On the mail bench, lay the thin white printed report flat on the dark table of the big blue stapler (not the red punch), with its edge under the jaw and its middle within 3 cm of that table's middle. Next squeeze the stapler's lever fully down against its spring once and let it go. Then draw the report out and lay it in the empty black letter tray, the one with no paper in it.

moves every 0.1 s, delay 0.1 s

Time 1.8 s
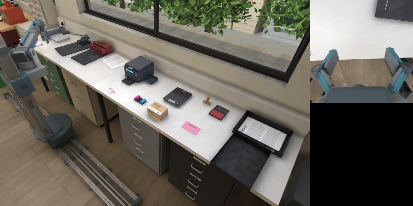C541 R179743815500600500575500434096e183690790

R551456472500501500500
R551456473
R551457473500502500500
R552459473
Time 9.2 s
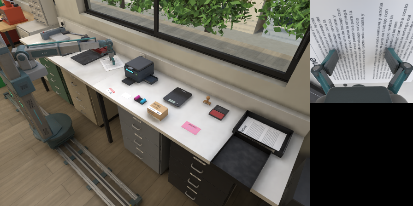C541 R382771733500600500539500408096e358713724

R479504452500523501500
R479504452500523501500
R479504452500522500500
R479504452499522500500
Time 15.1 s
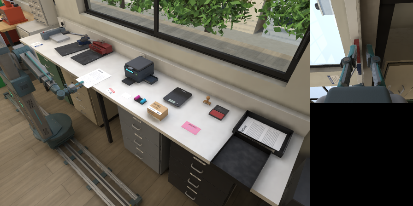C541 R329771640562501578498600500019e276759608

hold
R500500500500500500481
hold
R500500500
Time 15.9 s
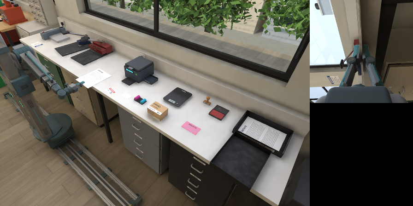C541 R329771640562501578499600499003e276759608

hold
R500489498
R500478495
R505467490500502500500
R512462484500504500500
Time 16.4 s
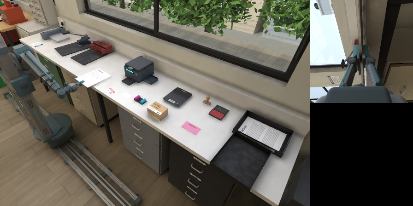C541 R329766639562502578498600499003e276753607

R522459478501506499500
R529457473501507500500
R534456470500508500500
R533458471500508500500
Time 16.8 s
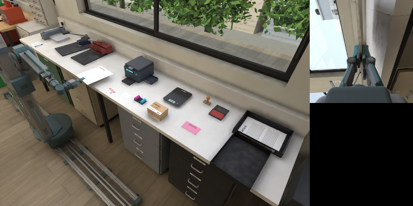C541 R338752630568504573497600498003e281741603

R523471479
R512485489
hold
R500499500501501499500
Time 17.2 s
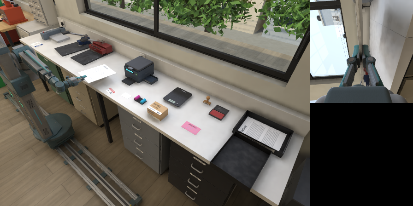C541 R344744625571504570497600498003e284736600

hold
hold
R500499500
B500501500
B500505500
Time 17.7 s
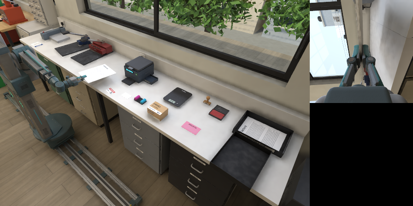C541 R344744625572503570497600498003e284736600

B500510500
B500517500
B500523500
B500528500
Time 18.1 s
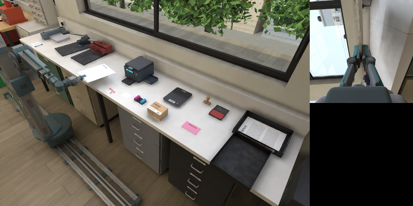C541 R341744628572503570497600499003e279736604

B500533500
R500500500501500499500 B500539500
B500544500
B500549500
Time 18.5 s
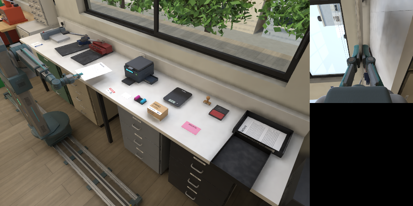C541 R330744637572503570497600499003e268736614

R500499500500500499500 B500553500
B500557501
B500561501
R499500500 B500564500
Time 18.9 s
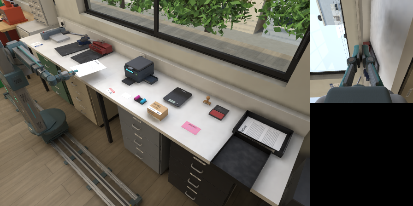C541 R313744652572503570497600498003e251736629

B500568500
B500571500
B500573500
B501575500
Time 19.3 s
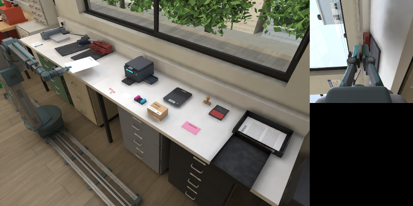C541 R291744670572503570497600498003e229736648

B501577500
B500578500
B500579500
B500579501
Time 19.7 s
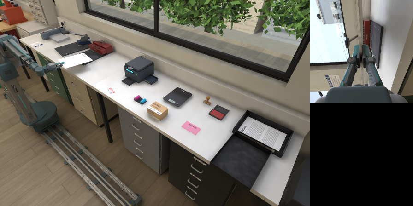C541 R268744691572503570497600498003e205736669

B500579501
B500578500
B500577500
B500576500
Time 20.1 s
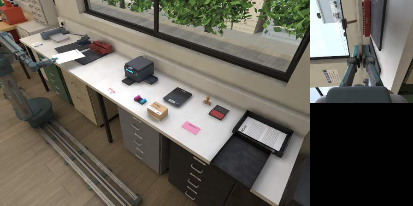C541 R243744712572503570497600498003e180736690

B501575500
B501572500
B500569501
B500566501
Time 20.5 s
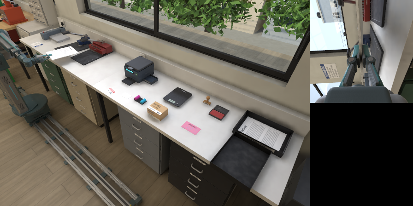C541 R220744732571503570497600498003e158736709

B500563500
B500560500
B500556500
B501551500
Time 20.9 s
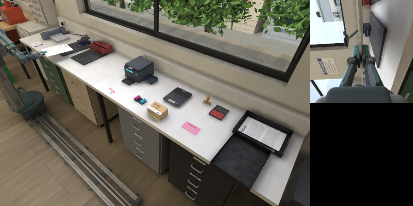C541 R201744749571503570497600498003e139736726

B501546500
R501500500 B500541500
B500536500
B500531500
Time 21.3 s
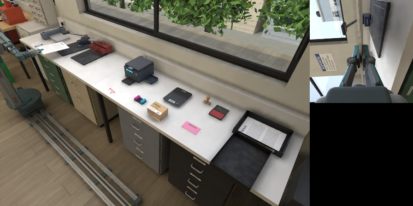C541 R187744761571503570497600498003e126736737

B500525500
B500519500
B500514500
B500508500
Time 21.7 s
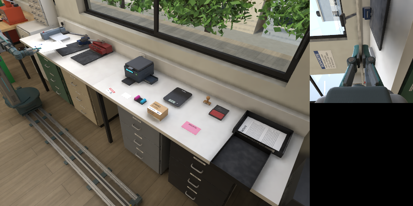C541 R180744767571503570497600498003e119736743

hold
hold
hold
hold
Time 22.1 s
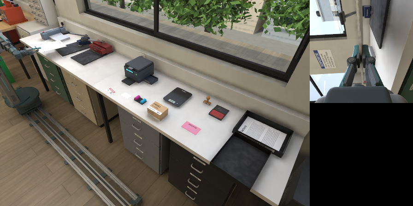C541 R179745768571503570497600498003e119736743

hold
hold
R515508513500500500500
R531515526499500501500
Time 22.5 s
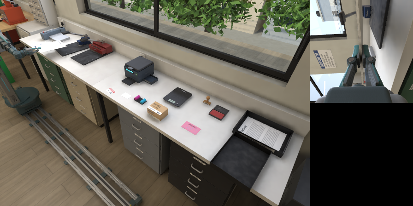C541 R179745769571503570497600498003e120736743

R544522537498500502500
R547523539498501502500
R545523538498501502500
R543521537498500502500
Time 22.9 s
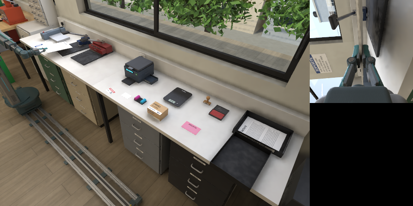C541 R194752782572507569495600496003e133741754

R540519534498500502500
R536516530498500502500
R532512526
R528509523499500501500
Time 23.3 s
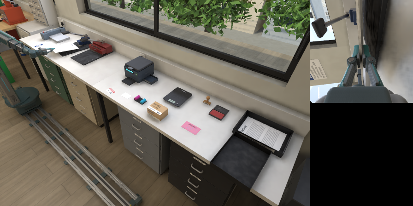C541 R207758792572511569492599493003e144744762

R526505521
R522503519499500501510
R516502513
hold
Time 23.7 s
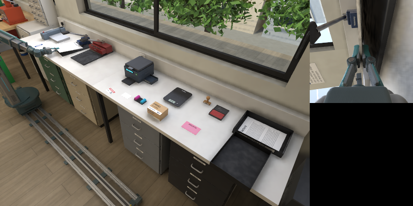C541 R215760799571512569491599492012e152745768

R502500502
R500499500499500501508
R501499501495500506500
R503498502491500511510
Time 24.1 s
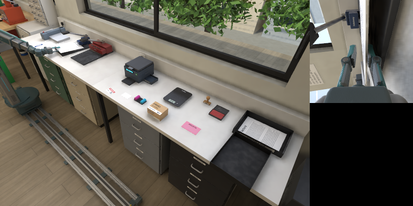C541 R216760800571515569489599490024e153744768

R504498504487500515500
R505499504486500517508
R505499504485500518500
R506499505485500518506
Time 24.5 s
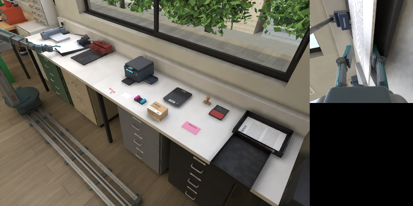C541 R217759801566538565471592475038e156733771

R506499505485500518500
R506500505485500518503
R505501504486500517500
R505501503486500517500
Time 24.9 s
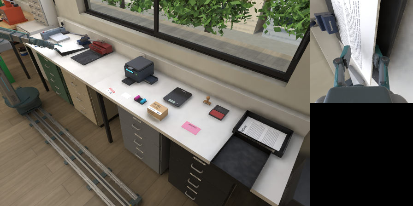C541 R219759803556561556453579460046e163721776

R504502503486500517500
R503502502485500518500
R501503501485500518500
R498502499485500517500
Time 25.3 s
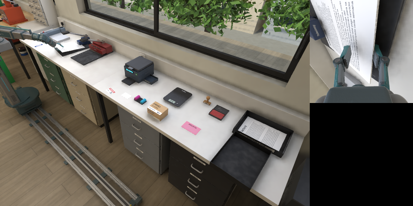C541 R220760803541580544439560448046e172713783

R494497495487500515500
R490492492490500512500
R491491493
hold
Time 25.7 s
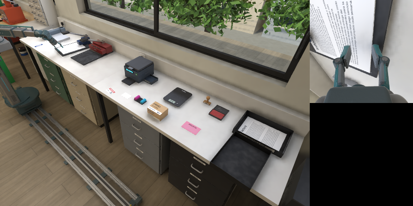C541 R218758801528590533431543442046e177707786

R499499499
hold
hold
R500500500
R500492501500500500497
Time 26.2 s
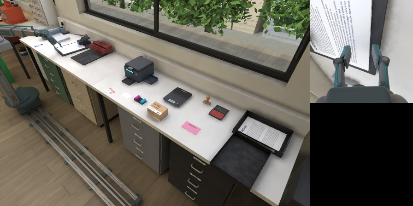C541 R217758801528590532431542442046e177707786

R501477501
R503459503499500500486
R506444505498501499500
R509436507498501499486
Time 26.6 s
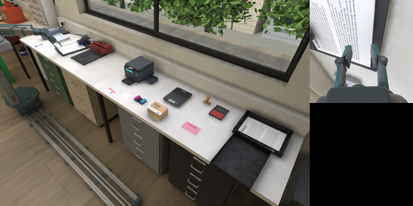C541 R218750802528591532431542441032e177697787

R510433507498501498500
R510432507499501498483
R510432507499501498500
R512436509499501499484
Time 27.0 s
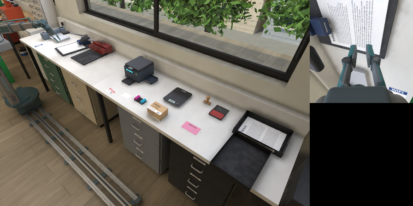C541 R221727804530591530431542441011e180677790

R516443512498501499500
R521457517
R528473523
R534488528500500499500
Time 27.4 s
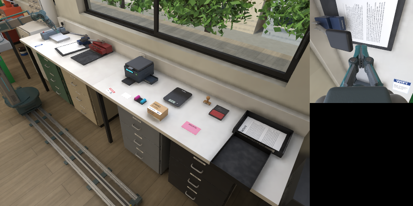C541 R227709808532591527431542441000e186663796

R540499533
R535503528
R522503519
hold
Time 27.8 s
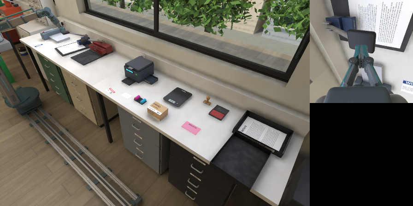C541 R239708818532591527431542441000e197662804

hold
hold
hold
R499512499
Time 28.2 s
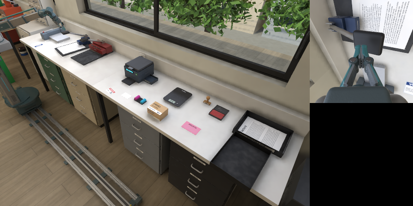C541 R240708820532591527431542441000e197663804

R498525498
R494539495
R491545493
R489549491
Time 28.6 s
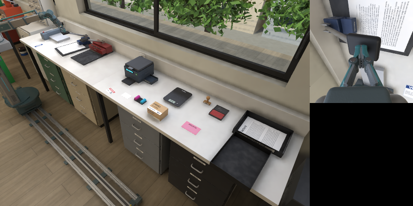C541 R238717818533590528431543441000e195671803

R490555492
R492556493
R494555495
R497548497
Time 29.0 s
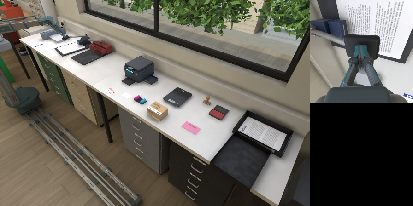C541 R235733815533590528432544442000e192685801

R499539499
R500530500
R500524501
R501521501
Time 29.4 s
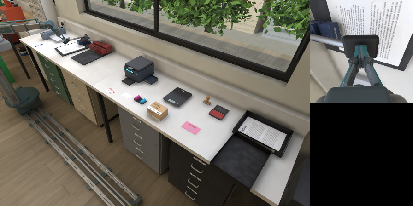C541 R234741815534590528432544442000e191692800

R501519501
R501518501
R501517501
hold
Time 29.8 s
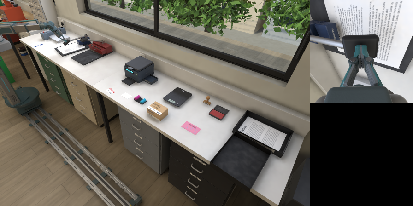C541 R234742815534590529432544442000e191694800

hold
R502497502
R503478503
R505460505
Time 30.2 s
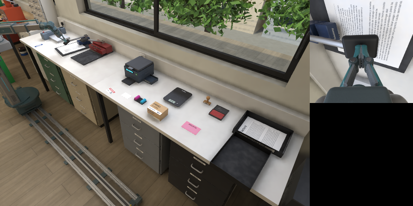C541 R234739815533590528431544442000e191690800

R508455506
R511454509
R512454510
R508454507501500499500
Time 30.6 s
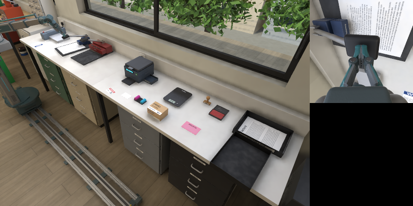C541 R237721817533590527431543441000e194675802

R500458500503500496500
R482471485506500493500
R465487470507500492500
R459504465508500491500
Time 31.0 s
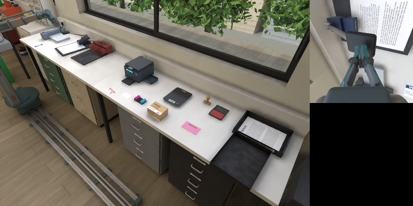C541 R233710814538587532434550444000e188667797

R462519469508500490500
R475536480509500489500
R486550489509500489500
R497560498509500489500
